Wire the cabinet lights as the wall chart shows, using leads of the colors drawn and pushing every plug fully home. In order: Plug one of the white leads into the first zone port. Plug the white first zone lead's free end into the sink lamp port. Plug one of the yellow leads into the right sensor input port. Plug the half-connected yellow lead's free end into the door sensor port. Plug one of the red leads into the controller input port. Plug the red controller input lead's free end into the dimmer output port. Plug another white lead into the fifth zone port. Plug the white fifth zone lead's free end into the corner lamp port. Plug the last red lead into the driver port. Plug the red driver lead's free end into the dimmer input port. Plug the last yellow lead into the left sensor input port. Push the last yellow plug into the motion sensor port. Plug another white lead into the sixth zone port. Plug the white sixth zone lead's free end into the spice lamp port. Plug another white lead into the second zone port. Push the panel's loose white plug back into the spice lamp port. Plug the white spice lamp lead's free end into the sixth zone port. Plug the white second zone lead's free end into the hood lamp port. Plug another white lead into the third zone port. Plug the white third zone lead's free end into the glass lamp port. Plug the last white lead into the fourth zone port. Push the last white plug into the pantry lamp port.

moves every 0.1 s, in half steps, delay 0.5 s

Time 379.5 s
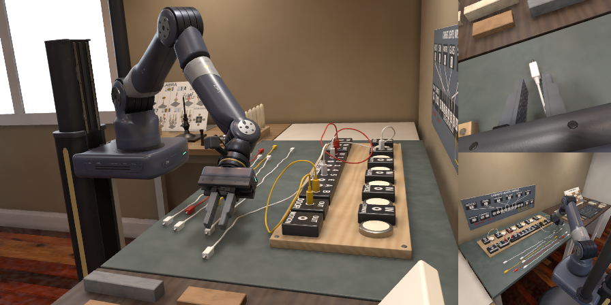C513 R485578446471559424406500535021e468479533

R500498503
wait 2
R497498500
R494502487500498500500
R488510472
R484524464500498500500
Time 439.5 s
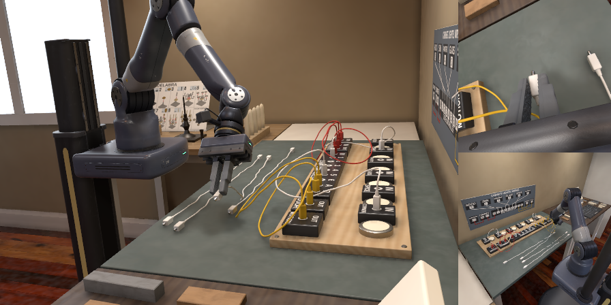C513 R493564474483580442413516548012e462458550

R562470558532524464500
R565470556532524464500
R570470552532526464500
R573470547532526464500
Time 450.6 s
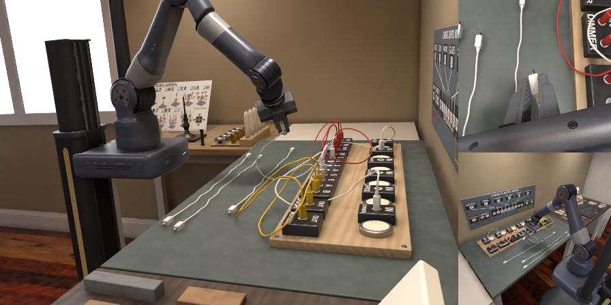C513 R538556575525583551596471500012e468451571

R539484389459468484500
R539494389461468483500
R540500386459466481500
R540502383458468483500
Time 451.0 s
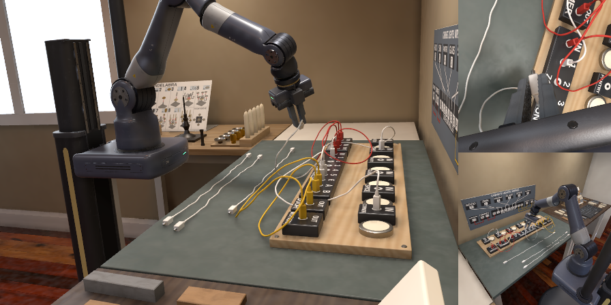C513 R547548551526592530588465532012e468452568

R543502381458468483500
R543502378461468483500
R545508380461468483500
R546532394462470484500
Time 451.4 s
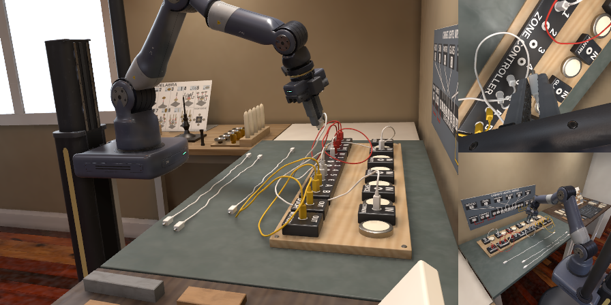C513 R555546526533594509572469562012e471457562

R545558415466474486500
R539580446472478487500
R530584473478484489500
R519572492488492494500
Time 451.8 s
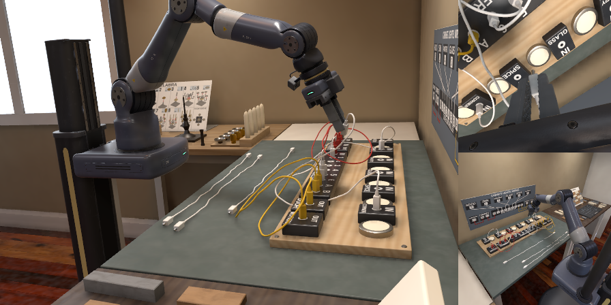C513 R566547497546588488549486586012e475466553

R514558499
R510536500
R506520501
R501508502
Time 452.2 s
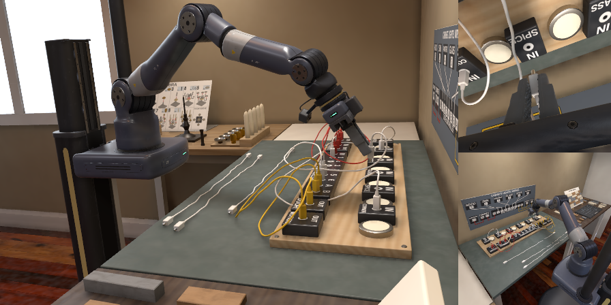C513 R574562487554581480536499593012e481479546

hold
hold
hold
hold
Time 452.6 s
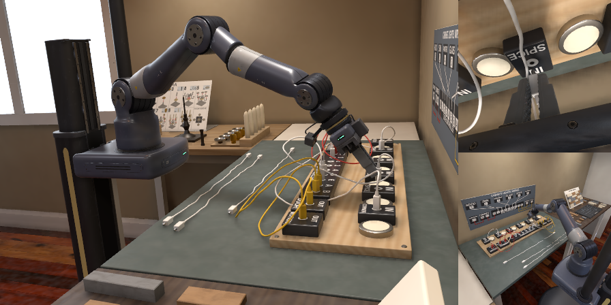C513 R577570486555581479536500593012e484485545

hold
R497498502
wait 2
R498498501
hold
R498498501499502498500
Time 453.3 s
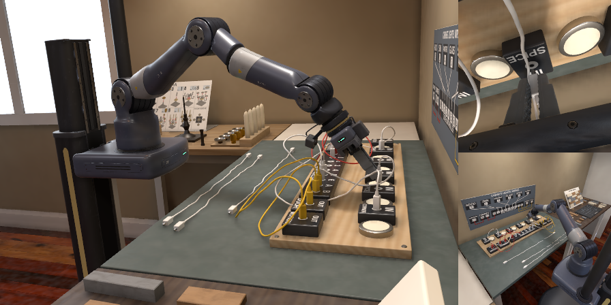C513 R576570487555581479536500593012e484485545

R498496501499516498500
R500494503500530500500
R500494503500536500500
R498496501500538500500
R500496503500540500500
R501496502500540500500
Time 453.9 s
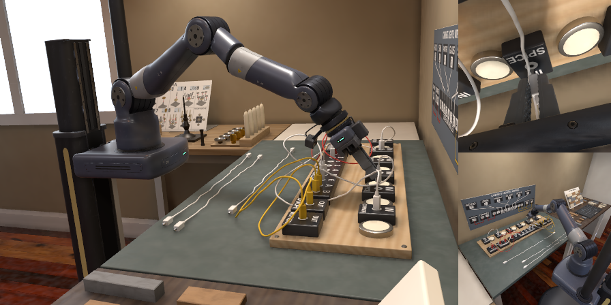C513 R576569487553581475543500590012e484484546

R498498501500540500500
R497498500498540501500
R500500503498538501500
R501502502500540500500
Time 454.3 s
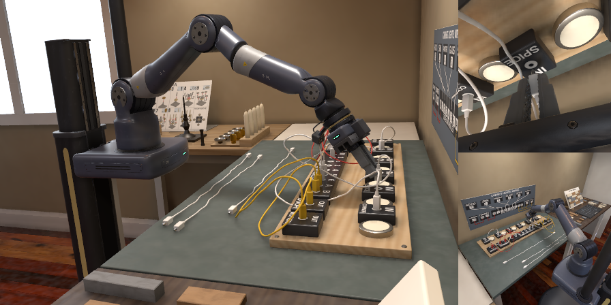C513 R577569487545581463564500577012e487483550

R500500500499540498500
R498502501499536498500
R498500501500522500500
R497498500500508500500
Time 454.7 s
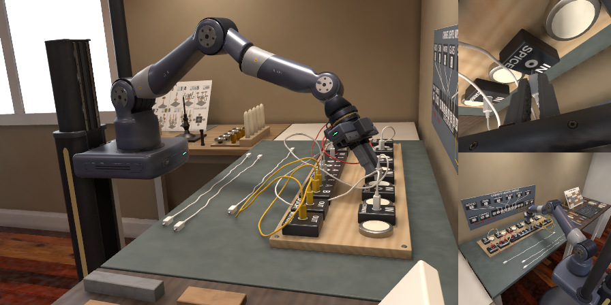C513 R577569487530581450585500553012e491487554

R497498500
hold
R498500501
R500504500
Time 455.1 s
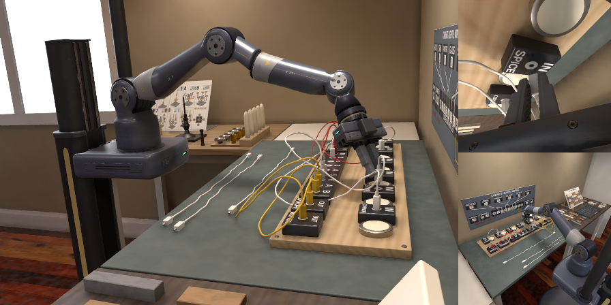C513 R577570487519581445594500533012e495493556

R500508500
R499510498
R499508498
R497508500
R498514501
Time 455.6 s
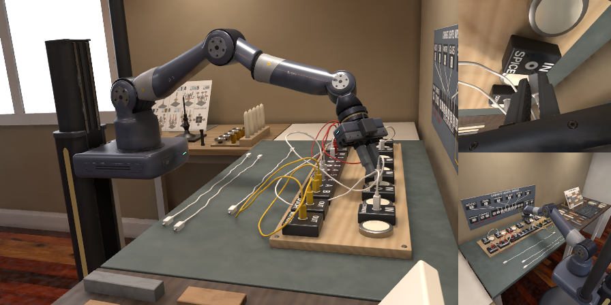C513 R577570487520581444594500533012e495493556

R498516501
R498518501
R498520501
R498524501
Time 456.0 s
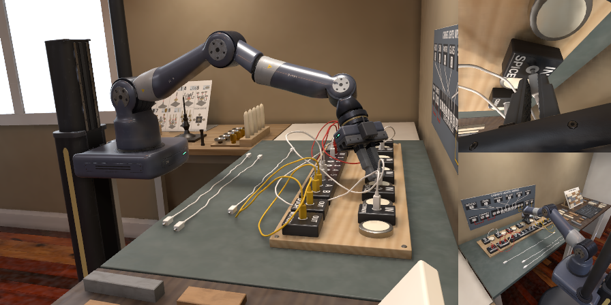C513 R577572487519581444594500533012e496494556

R498528501
R498526501
R498518501
R498512501
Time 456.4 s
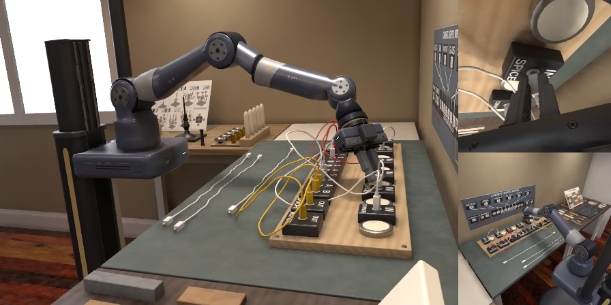C513 R577573487520580443594500533012e496495556

R498508501
R498504501
hold
hold
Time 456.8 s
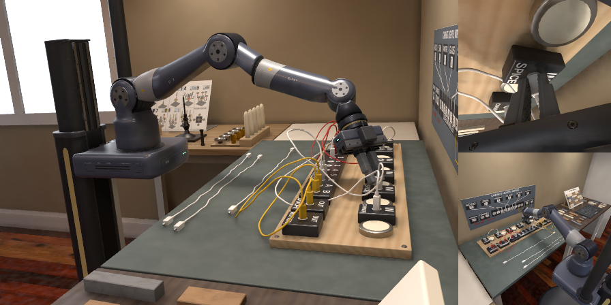C513 R577574487520580443594500533012e496496556

hold
R498508501
R498512501
R498518501
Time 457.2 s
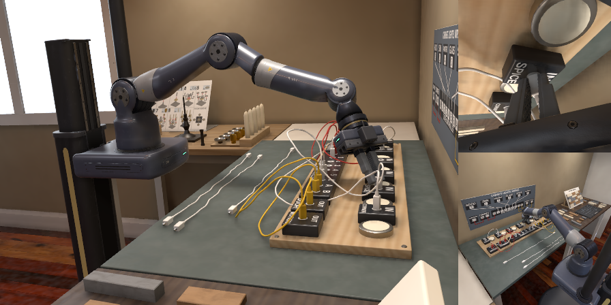C513 R577574487520580444594500533012e496495556

R500522503
R498528501
hold
R498524501
R498518501
R498514501
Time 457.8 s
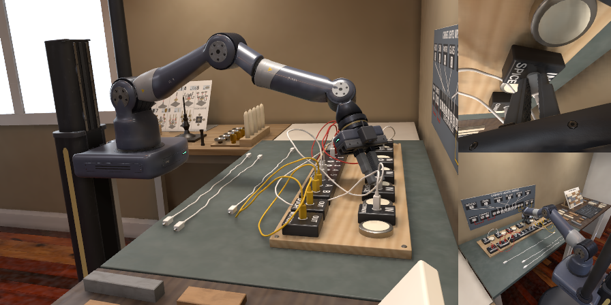C513 R577574487520580443594500533012e496496556

R498508501
R498504501
hold
hold
R498498501500500500500
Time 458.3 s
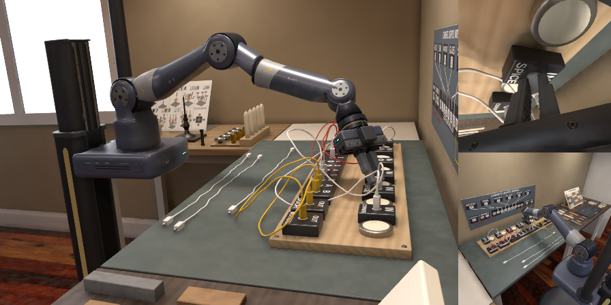C513 R577574487520580443594500533012e496496556

hold
hold
hold
R498498501500500500510
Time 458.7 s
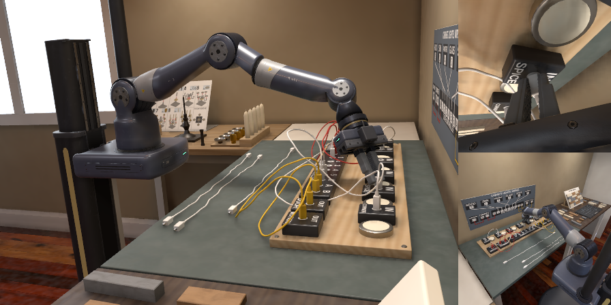C513 R577574487520580444594500533012e496495556

R498498501500500500509
hold
hold
R498494501
R495480507502500499500
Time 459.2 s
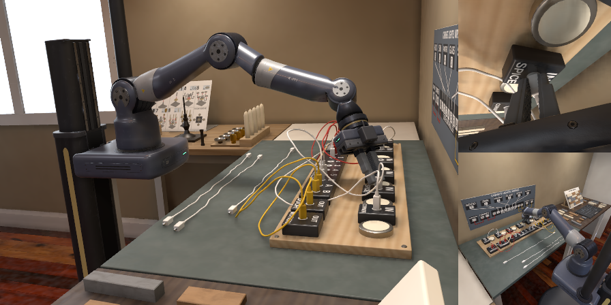C513 R577574487519580444594500533016e496495556

R494458515503496500500
R492432522508484504500
R487412526515472506500
R477400526519460508500
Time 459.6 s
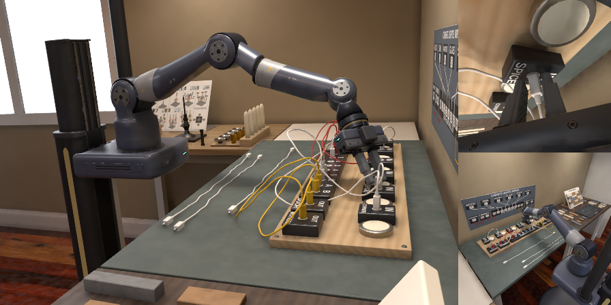C513 R577573487519580444594500533021e496495556

R463406524520452512500
R438436516521448517500
R417466502521448517500
R408486494521448519500
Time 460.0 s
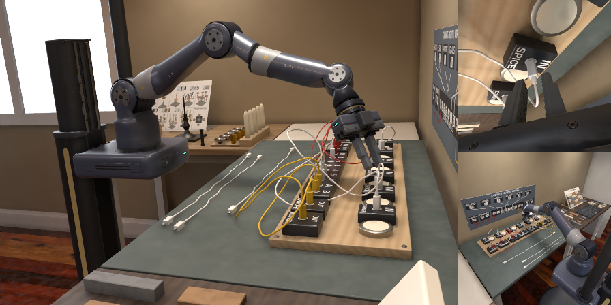C513 R576561492523584451590500543021e491484557

R407496493517448522500
R410500493514450524500
R411500492514450527500
R415500493512450528500
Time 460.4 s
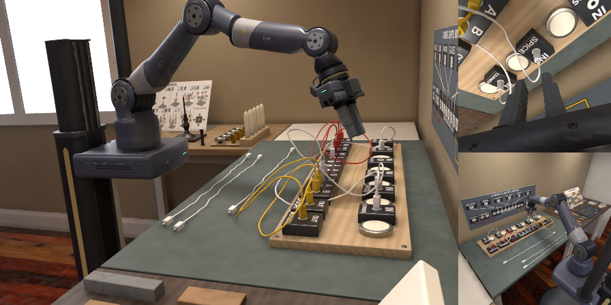C513 R561546494528593476565500576021e480469555

R415504493508450529500
R418506494505450529500
R420510493502452532500
R423516493499452534500
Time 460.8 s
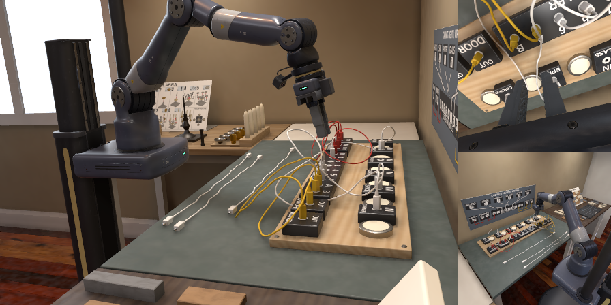C513 R542546493515599495531500595021e473466550

R423520493496452534500
R423522493493452533500
R424524494491452533500
R427524495487454531500
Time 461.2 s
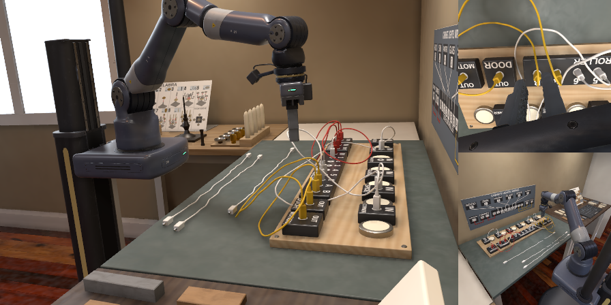C513 R525548491494600499495500600021e470466547

R425524493484456531500
R424526494481454531500
R421526494480454529500
R420526493476454527500
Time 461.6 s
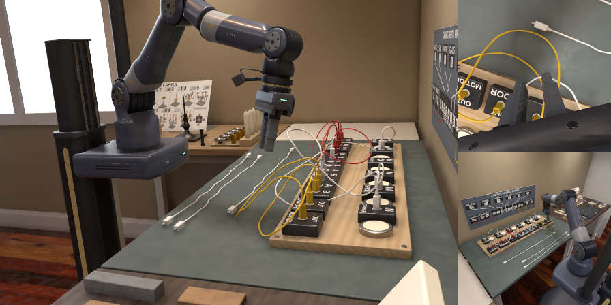C513 R511553490474596490464500593021e469464548

R417528492473454524500
R415530493471456521500
R416534491469458519500
R429542485473462517500
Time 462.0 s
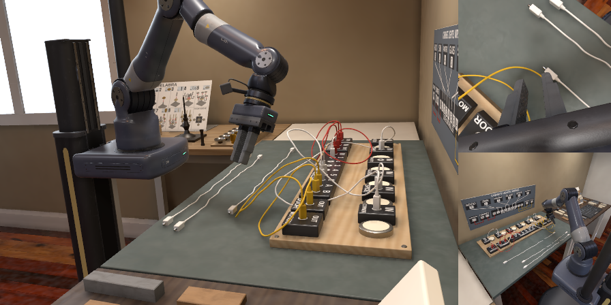C513 R492559488460584463431500573021e467459553

R445550483479468512500
R465548482487480506500
R479542483
R487528487497498500500
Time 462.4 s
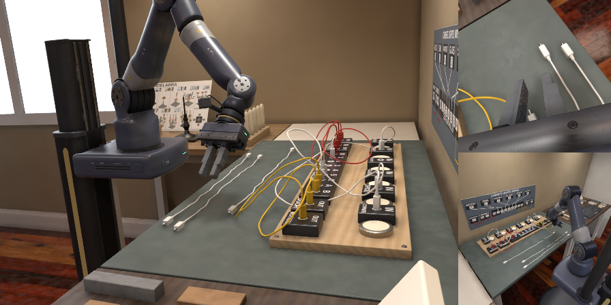C513 R477565486464568437413500550021e463456554

R494514492
R496506498
hold
hold
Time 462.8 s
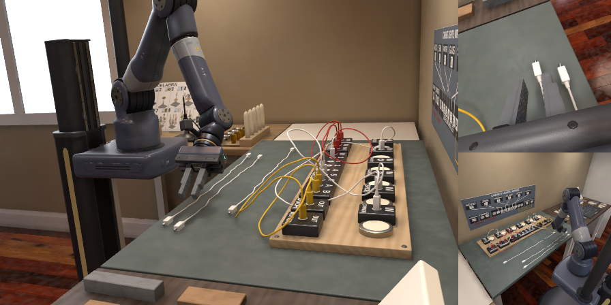C513 R468577481471559425407500536021e465462547

R493504485
R489510470
R486522463500498500500
R486532463
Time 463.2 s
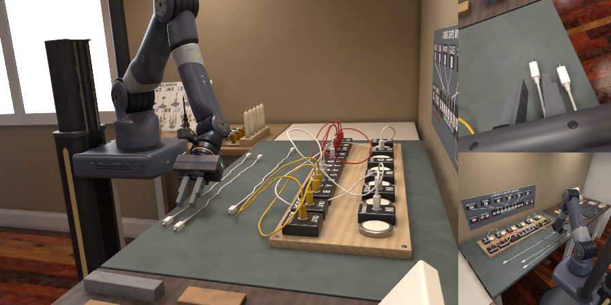C513 R467578481472559424406500535021e466464545

R489528473
R493518485
R498508494
hold
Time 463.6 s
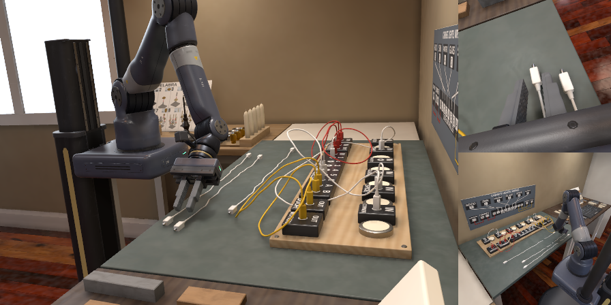C513 R465582474472559424406500535021e465467541

R498498501
hold
R498498501500500500479
hold
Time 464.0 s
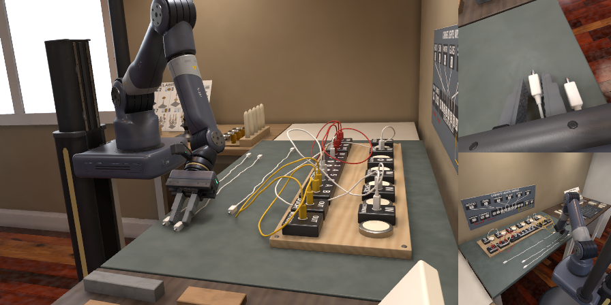C513 R464585471472559424406500535021e464471536

hold
hold
R498496501
R500480500
R501462502503500498500
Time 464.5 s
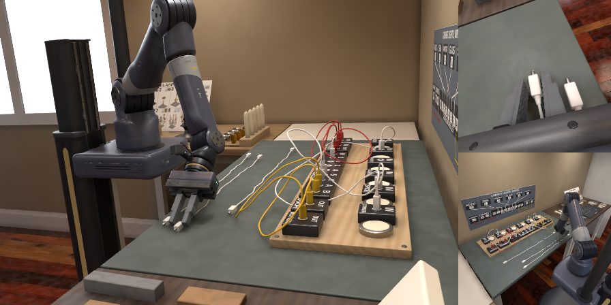C513 R464585471472559424406500535013e464471536

R509440508509502495500
R521426519517502492500
R549430542524502488500
R575448565528504488500
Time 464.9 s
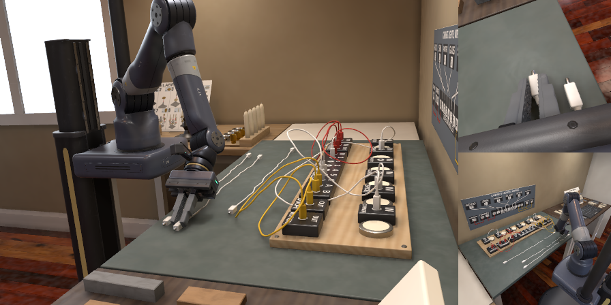C513 R464582471472559424406500534012e464470537

R589460580533504484500
R591468588537504483500
R591472588539504482500
R591472591539504482500
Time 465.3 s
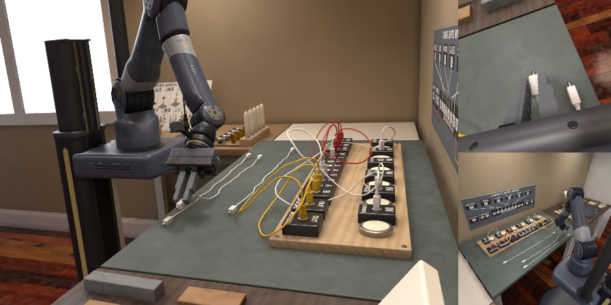C513 R472568478475571434407501536012e458457548

R592472593541504480500
R594472592542504479500
R595472590545504479500
R597470589545504479500
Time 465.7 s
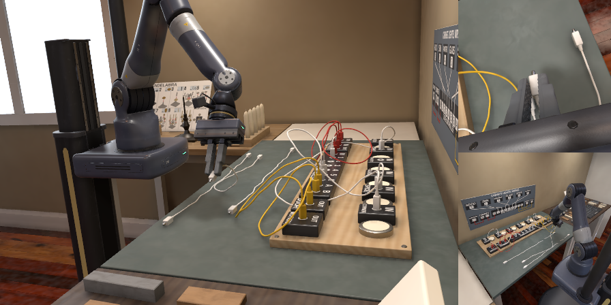C513 R489562494482586452408503539012e458449560

R600472587545504479500
R603472581545506479500
R608472577545506479500
R610474571542504479500
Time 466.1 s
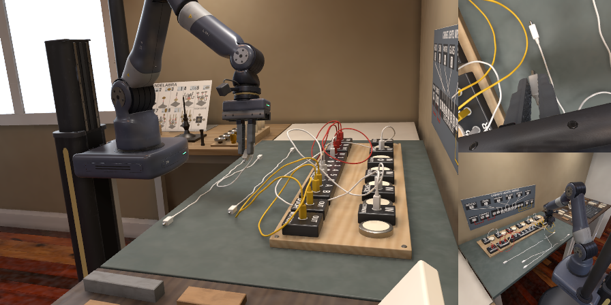C513 R509556513495598480410504542012e459447565

R612482564541504480500
R615494557539504482500
R604524550536504484500
R583558546532504485500
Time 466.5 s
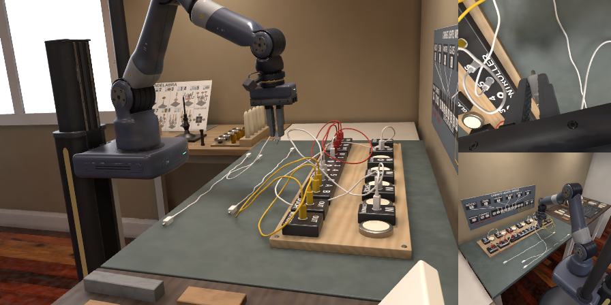C513 R531549531510599512412503546012e464451565

R553578537526504487500
R527584527520504489500
R511572520512502496500
R504556515504502499500
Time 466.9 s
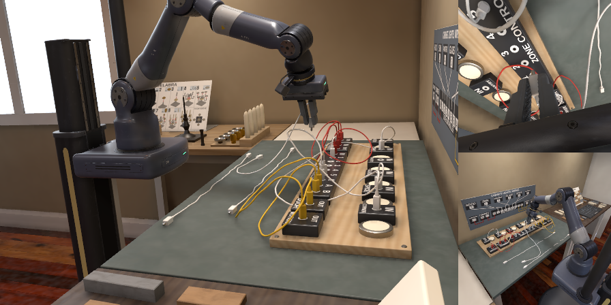C513 R555548544523590538413501549012e476462561

R503536510
R501522507
hold
hold
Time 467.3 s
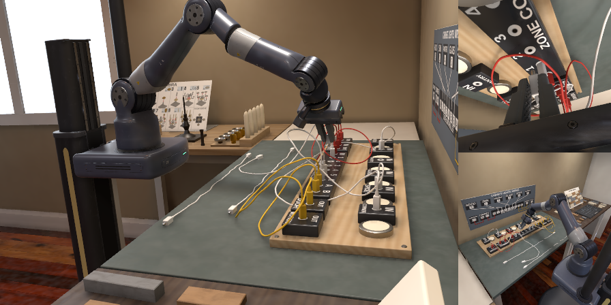C513 R564565550530581551414500550012e484473557

hold
hold
R502498506
R507498512
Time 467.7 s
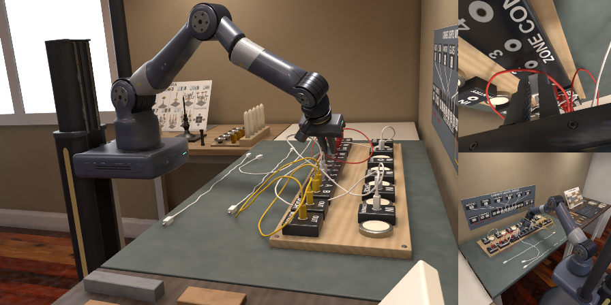C513 R565570552530581551414500551012e486476557

R506504511
R501508504
R495506497
R490502490
R487500487
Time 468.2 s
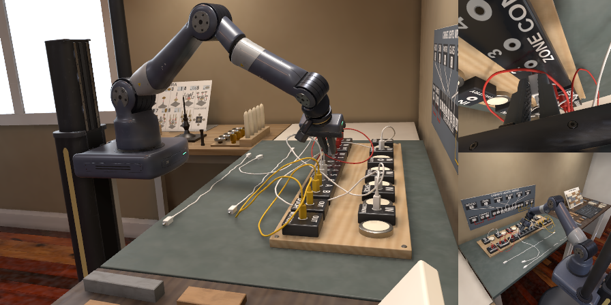C513 R566570553530581551414500551012e487476557

R488498489
hold
R501496502
hold
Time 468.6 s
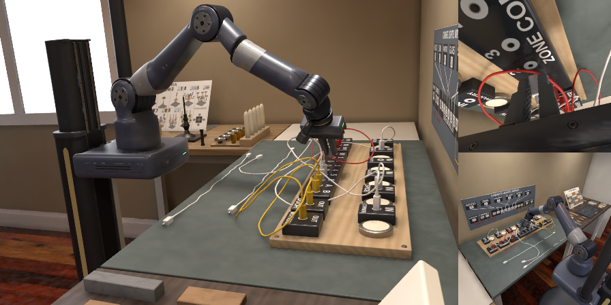C513 R565571552530581551414500551012e487476557

R500496503
hold
hold
hold
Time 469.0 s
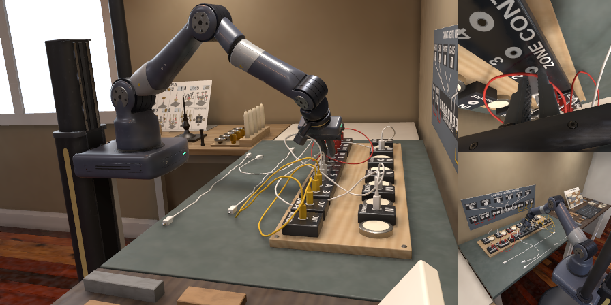C513 R564571551530581551414500551012e486476556

R497500500
R497502500
R497506500
R498508501
R498510501
R498510501
